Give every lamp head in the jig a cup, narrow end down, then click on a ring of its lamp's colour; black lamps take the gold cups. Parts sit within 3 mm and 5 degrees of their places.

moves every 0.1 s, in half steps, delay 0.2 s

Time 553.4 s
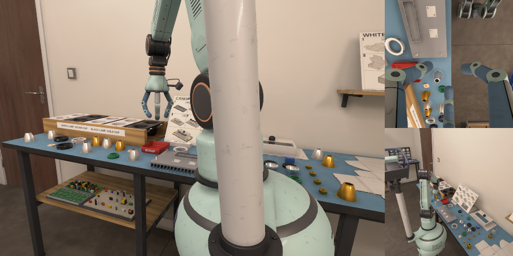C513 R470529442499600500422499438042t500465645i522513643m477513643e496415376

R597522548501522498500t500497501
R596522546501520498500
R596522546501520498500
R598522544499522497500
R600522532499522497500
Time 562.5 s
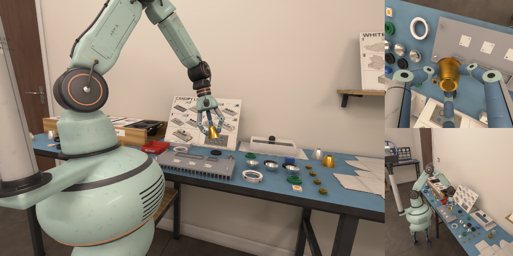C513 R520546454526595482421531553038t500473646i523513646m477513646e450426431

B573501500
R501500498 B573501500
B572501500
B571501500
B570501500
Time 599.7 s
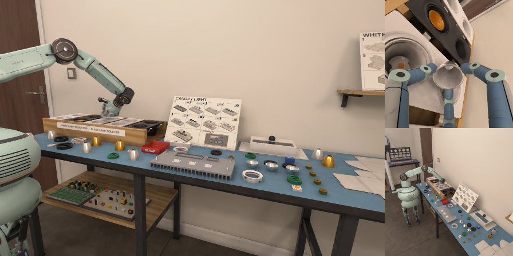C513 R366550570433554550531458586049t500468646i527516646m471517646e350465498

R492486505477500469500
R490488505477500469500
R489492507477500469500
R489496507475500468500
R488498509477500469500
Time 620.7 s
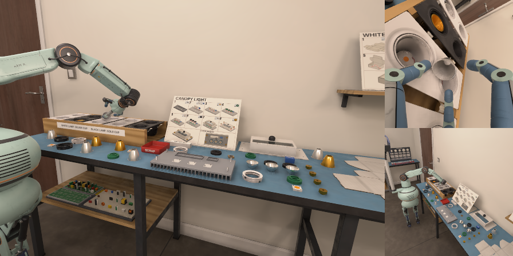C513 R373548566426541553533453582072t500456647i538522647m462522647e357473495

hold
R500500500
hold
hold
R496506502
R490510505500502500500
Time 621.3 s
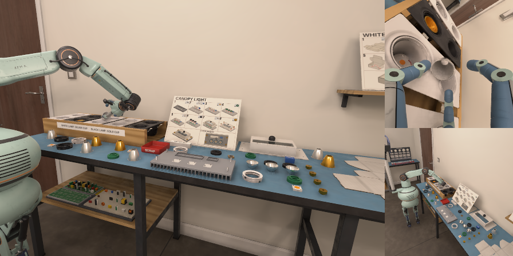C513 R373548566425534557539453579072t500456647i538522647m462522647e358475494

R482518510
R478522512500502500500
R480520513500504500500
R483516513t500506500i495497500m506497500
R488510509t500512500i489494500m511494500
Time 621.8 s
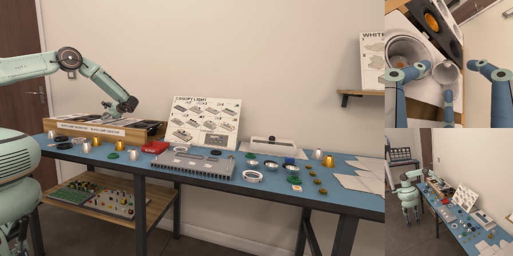C513 R369552568426534558540453579072t500456647i538522647m462522647e357476496

R492506505t500512500i489494500m511494500
Rt500513500i489493500m511494500
Rt500501499i498499499m502498499
Rt500504498i495497498m506495497
Rt500505497i493496496m508494496
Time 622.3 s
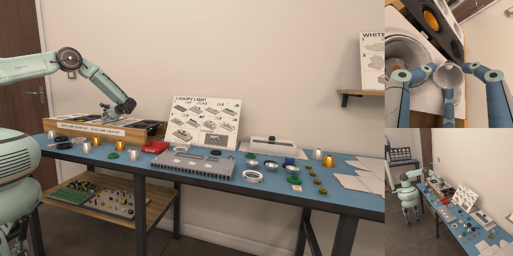C513 R367554570427534559541453578050t500468648i528516648m471518648e356476498

Rt500506498
Ri494497498
hold
R500496500498500496500i495497499
R499490502494500491500
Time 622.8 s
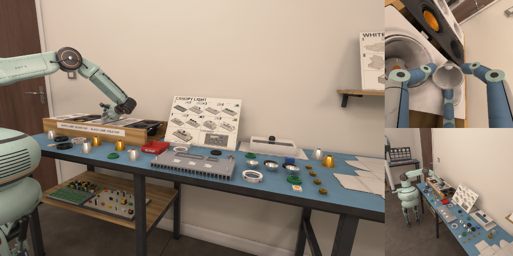C513 R367554570427534559541453578048t500467646i527516646m472516646e356476498

R496484502487500483500
R494478501481500477500
R492478502477500472500
R491480504476500471500
R491484504476500471500
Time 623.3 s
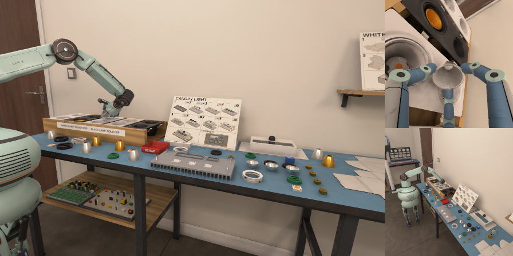C513 R366550570433550554535457583048t500467646i528516646m472516646e352467497

R490486505474498470500
R490486505474498470500m506495498
R490488505475500468500
R490492505477500469500
R489496507476500471500
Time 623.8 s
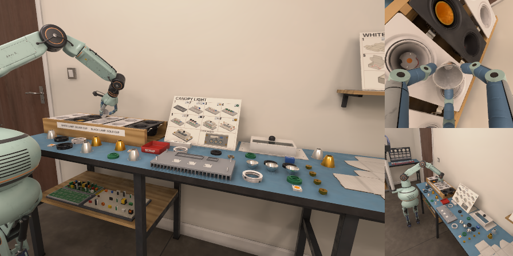C513 R364547571451578539524469592048t500467646i527516646m472516646e339453499

R488498509476500471500
R488500509476500471500
R486500508477500469500
R487502506477500469500
R487502506476500471500
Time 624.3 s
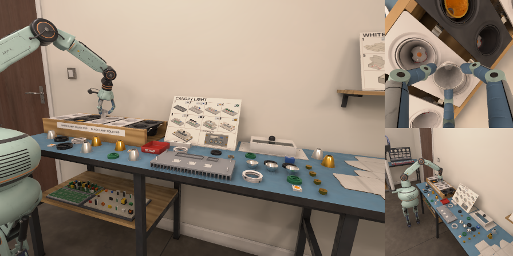C513 R362546572476595519517485597048t500467646i527515646m472516646e326446502

R489504507478500475500
R491502506484500481500
R495500504490500486500
hold
hold
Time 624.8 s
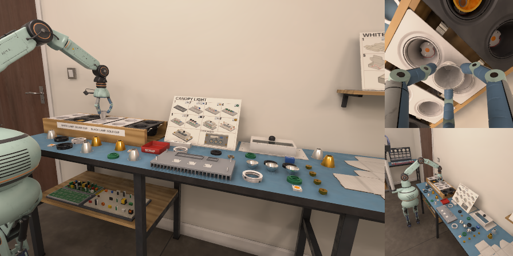C513 R360547573499600501515499599048t500467646i527515646m472516646e317446507

hold
R500504500
R500508500
R500508500
R500506500t500504499i496498499m504497499
R500504500t500501500i499499500m501499500
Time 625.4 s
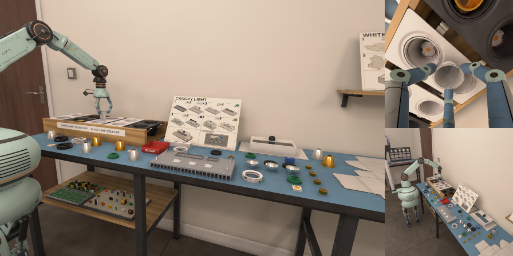C513 R360548573500600500515500599048t500467646i527515646m472516646e316447508

Rt500499500i501501500m499501500
Rt500497500i503502500m497501500
Rt500496500i504502500m496502500
hold
Rt500498500i503502500
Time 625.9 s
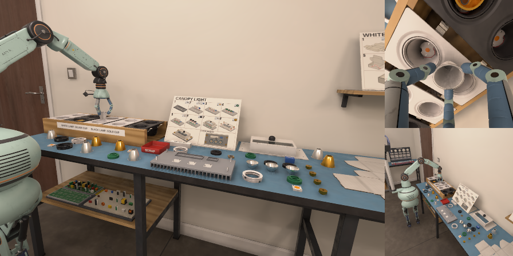C513 R360549574500600500515500599052t500466647i529516646m470517646e316447508

Rm499501500
Rt500499500
R500496500
R500492500
R500490500
R501490498
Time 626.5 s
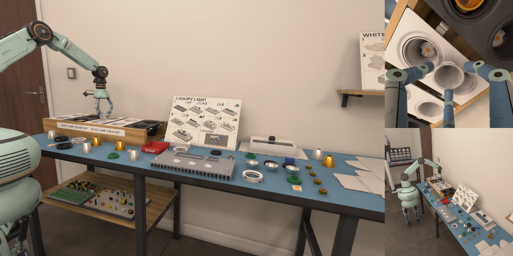C513 R360548573500600500515500599060t500462647i533519646m467519646e316447508

hold
R500498500
Rt500506500i495497500m505497500
Rt500512500i490494500m510494500
Rt500512500i490494500m510494500
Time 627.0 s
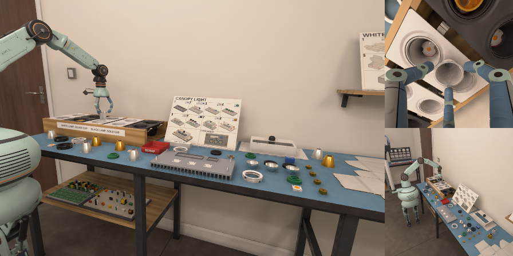C513 R360546573500600500515500599060t500462647i533519646m467519646e316446507

Rt500500499i499500499m502499499
Rt500506498i492496497m509495497
Rt500507498i491495497m510495497
hold
hold
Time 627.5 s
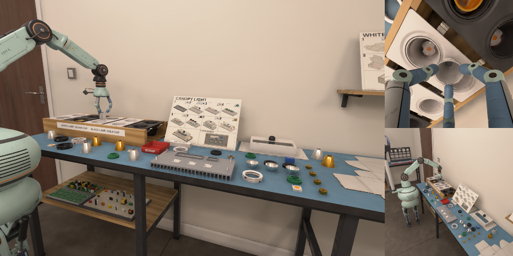C513 R360546573500600500515500599041t500471646i525514646m475514646e316446507

hold
Rm508495497
hold
R500502500
R499492502500498500500
R493480503500496500500
R476472516500492500500
R454470528500488500500
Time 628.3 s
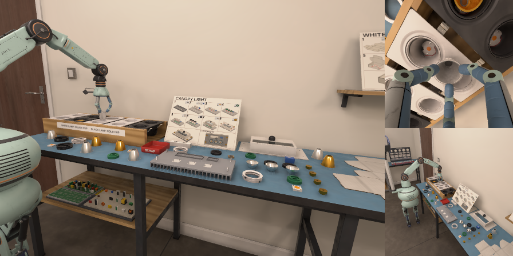C513 R360545574500600500514500599039t500472646i524514646m477514646e316446507

R430480544500484500500
R414496555499482502500
R408504558499482502500
R406506561500482500500
R407504560500482500500
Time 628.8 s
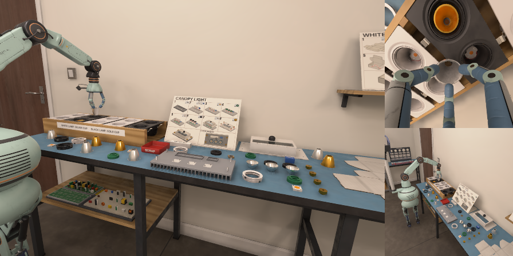C513 R343540584500600500501500600039t500473646i524514646m477514646e308446510

R405506559502480501500
R407504560502480501500
R408506558500482500500
R410508557500482500500
R419514551502484501500t500505498i493496498m506496498
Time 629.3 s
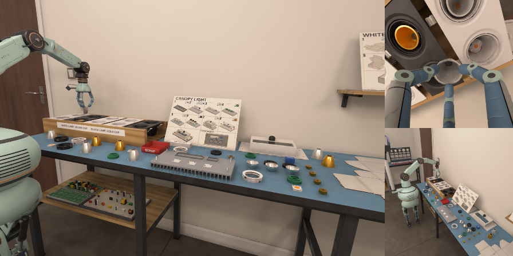C513 R317541601500600500483500599039t500473646i524514646m477514646e297454518

R441528539502488501500i494497498m505496498
R466540524502494501500
R485538509t500504499
R496528502t500505499i494496498m506496498
R500514500t500506498i493496497m507496497
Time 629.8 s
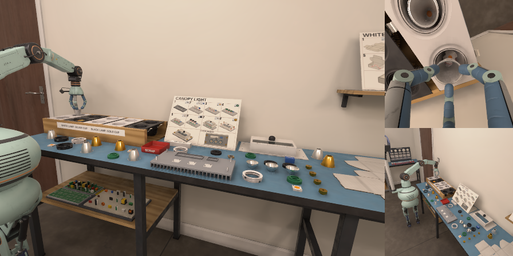C513 R300549611500600500472500596039t500473646i524514646m477514646e290467526

Ri493495497
Rt500504498i495497498m505497498
hold
R500502500t500504499
R501508503t500505499i494496498m506496498
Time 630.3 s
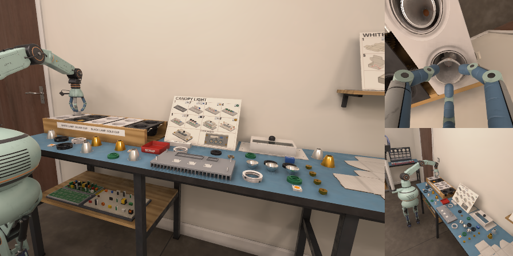C513 R300551611500600500472500596039t500473646i524514646m477514646e290468527

R502516504t500506498i493496497
R501526506i492495497m508495497
R501534506t500504498i495497498m505497498
R500530504t500504499
R499520502
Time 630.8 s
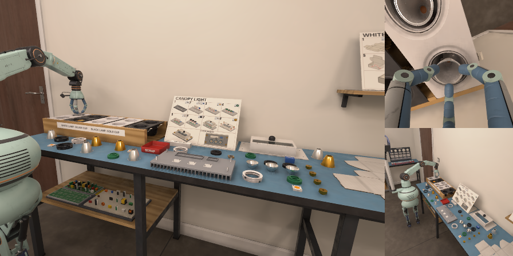C513 R300556612500600500472500596039t500473646i524514646m477514646e290471528

R500510500t500503500i496498499m503498499
Rt500499500i499500500m500499500
Rt500497500i502501500m498501500
R500498500m497501500
R500490500
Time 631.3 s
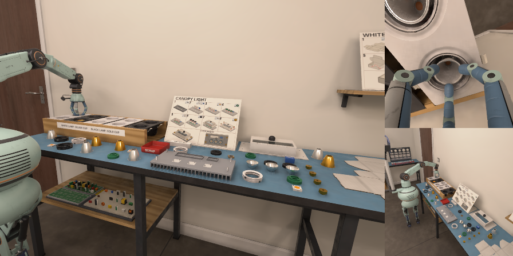C513 R300560612500600500472500596039t500472647i524514646m477514646e290474529

R500480500t500495500i505503500m494504500
R500474500t500494500i506503500m494503500
R500472500
R500482500
hold
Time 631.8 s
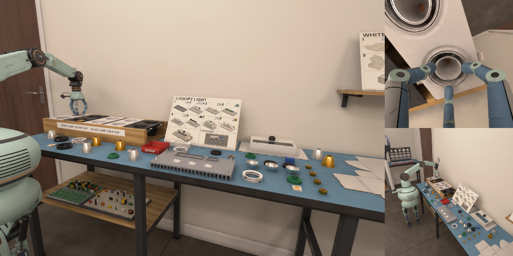C513 R300555612500600500472500596053t500465647i530517646m470517646e290472528

hold
R500498493500496500500t500497500i503502500m497502500
R500496481500490500500
R498494461500480500500
R495494443500472500500
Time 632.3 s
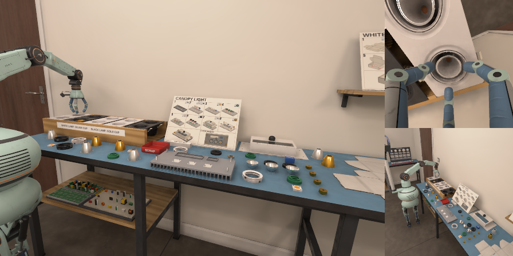C513 R300553611500600500470500595059t500463647i533519647m467518646e290470527

R494494430500466500500
R496494427500464500500
R496496427498464499500
R495496424497462501500
R494496426497462501500
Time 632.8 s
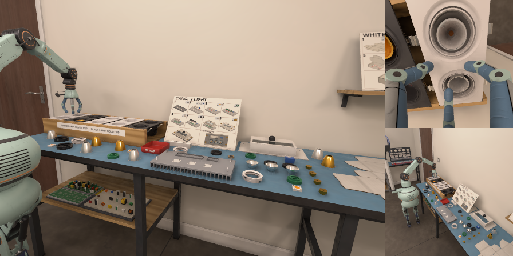C513 R299552595500600501444499583062t500461647i534520647m466519646e287452518

R496496427500462500500
R494496426500462500500
R494496426498464499500
R496496427498464499500
R496496427498462499500
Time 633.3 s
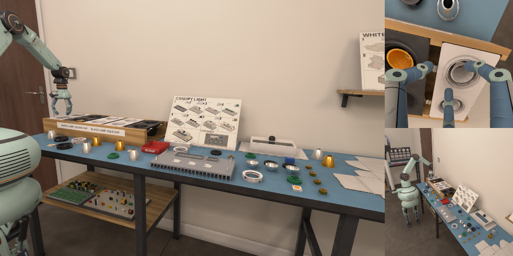C513 R298551574500600501418499557062t500461647i534520647m466519646e284438505

R496496427499462502500
R494496426499462502500
R496498427498462499500
R494504433498464499500
R495518447498464499500
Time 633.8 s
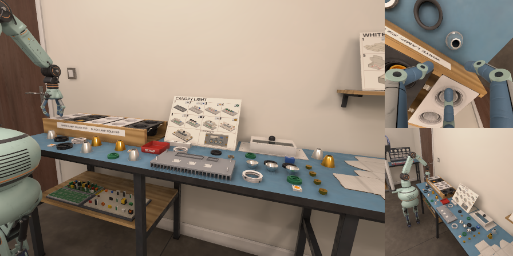C513 R296550554500600501403500525062t500461647i534520647m466519646e282428493

R499536464500462500500
R501550484499464502500
R500558496499468502500
R500546500500476500500
R500528500501486498500
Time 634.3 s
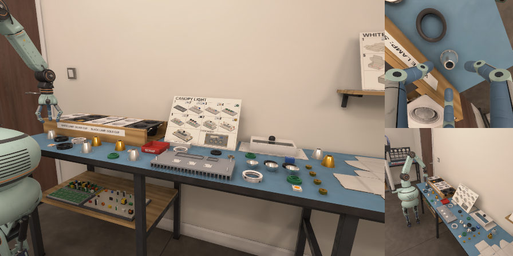C513 R296559544500600500400500490062t500461647i534520647m466519646e281426491

R498514499
R500504500500498500500
R500500500
hold
hold
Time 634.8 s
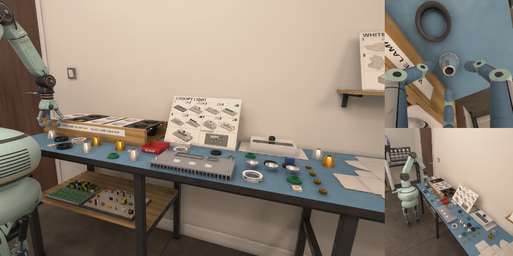C513 R296564544500600500402500480062t500461647i534520647m466519646e282430496

R499508502
R497518505t500501500
R494532506t500504499i495497499m505498499
R494544506t500503500i497498500m503499500
R497546505t500503499i496498499m504498499
R500540504t500504501i497498501m503498501
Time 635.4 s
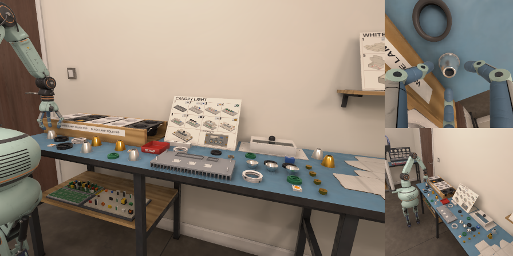C513 R295568544500600500402500481060t500463646i533519646m467519646e281432499

R499530502t500511501i490495501m509494501
R500518500t500505501i496498501m504498501
Rt500505498i494496498m506496498
R500502500t500508497i490494496m510494496
hold
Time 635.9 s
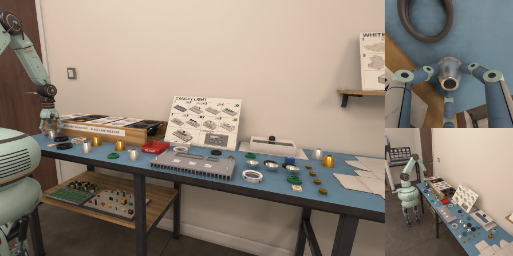C513 R294578545500600500402500481042t500472647i525515647m475515647e282438506

Rt500507498
R500498500
R500490500
R500478500499502497500
R498456499498506492500
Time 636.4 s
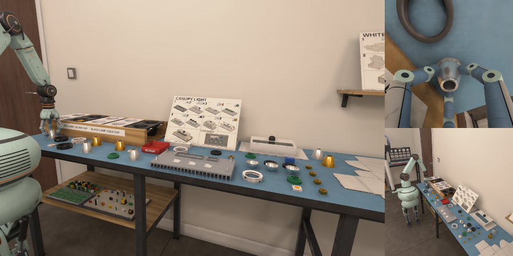C513 R294578545500600500402500481038t500474646i523513646m476513646e282438506

R498434499495508485500
R498422499493512477500
R497418501493516470500
R501418503492518467500
R507424507492520467500
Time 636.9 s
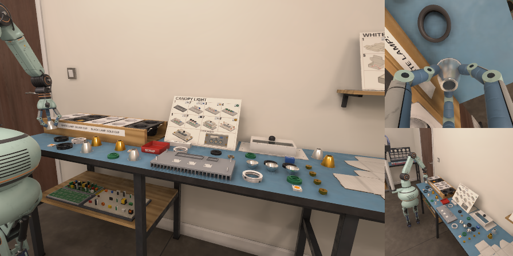C513 R294562545513599496402513488037t500474646i523513646m476513646e278431497

R524442515492520467500
R545464523492518467500
R561488531492518467500
R574500536492518467500m508497498
R578504537492518467500
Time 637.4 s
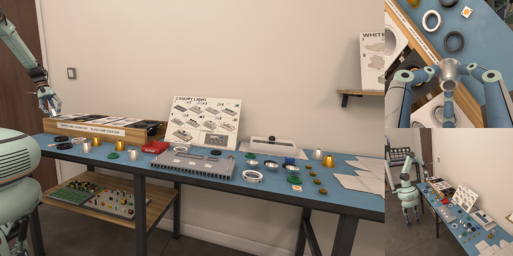C513 R302546548541590485409542503037t500474646i523513646m476513646e273428493

R578506537492518467500
R578506537492518467500
R578506537492518467500
R578506537492516467500
R578506537492516467500
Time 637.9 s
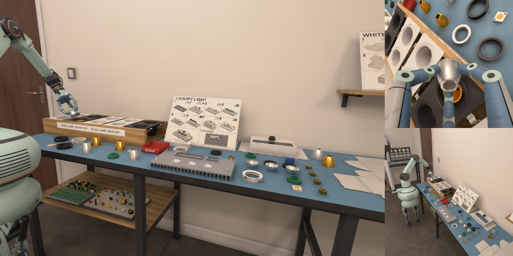C513 R324546558562572469428568514037t500474646i523513646m477513646e278442509

R578506537492518467500
R578506537494516468500
R578506537494516468500
R578508537492516467500
R571510534493514470500
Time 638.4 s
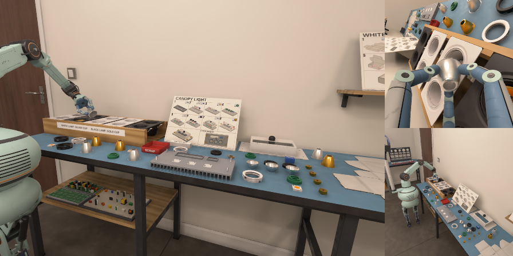C513 R346547568574549453454587518037t500474646i523513646m477513646e287464525

R559512527494512475500
R537516516496506483500
R518520509498502492500
R505516503
R502510501
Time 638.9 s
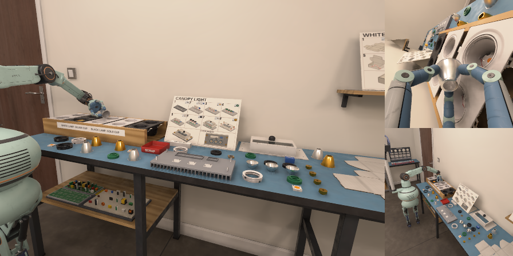C513 R362550574576530442476595518037t500474646i523513646m477513646e298492533

hold
R500502500
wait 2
Rt500504499i494497498m506497498
Rt500501499i498499499m502499499
Rt500499500i501501500m499501500
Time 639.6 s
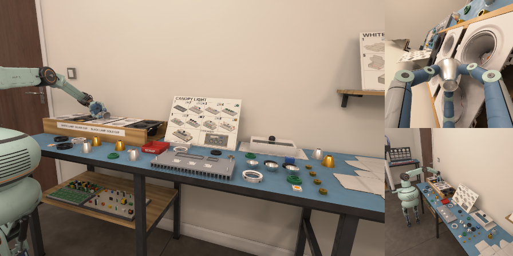C513 R362552574576529442477596518037t500474646i523513646m477513646e298496533

Rt500497500i503502500m497502500
Rt500495500i504502500m496502500
Rt500493500i506503500m494503500
hold
hold
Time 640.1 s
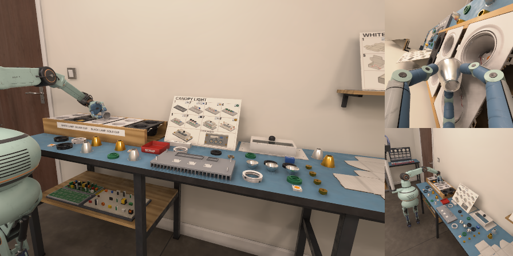C513 R362552574576529442477596517046t500469646i527515646m473516646e298496533

R499500502t500494500i505503500m495503500
R495494504t500491500i507505500m492505500
R491488506502502501500
R488484509507504507500
R490484508513508513500i502501500
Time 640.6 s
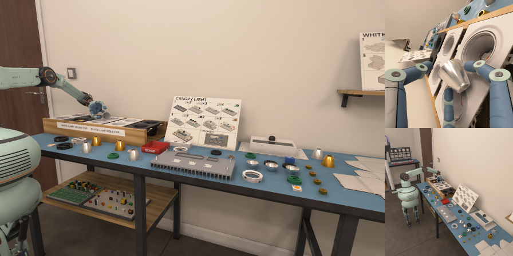C513 R361551575576529442476596518066t500459646i535520646m464520647e298496533

R499486502522510518500
R507492497526512523500
R507496493526514523500
R509496494527516524500
R508498495526514526500
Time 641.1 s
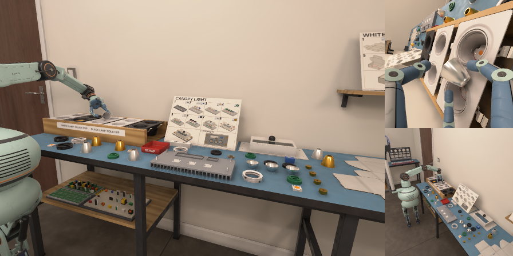C513 R360548575565550443465586536071t500457646i538522646m462522646e300488532

R509498494526514526500
R509496494527514524500
R509496494527514524500
R511496493526514526500
R511496493526514526500
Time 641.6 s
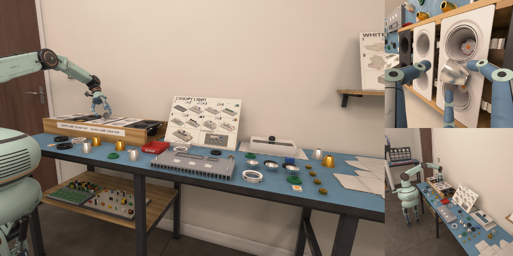C513 R362548574543576452454565561071t500457646i538522646m462522646e307474527

R509498494527514524500
R509498494527514524500
R510498492527514524500
R510498492528514527500
R509498494526514526500
